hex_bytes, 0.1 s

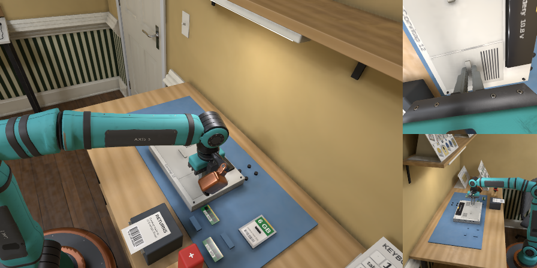R 67 681 527, 0 100 0, 83 0 56, 11. Base. Camera 743, 6 67 74, 100 -8 0

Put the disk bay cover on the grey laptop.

8037FF80E800800800FFF800800800
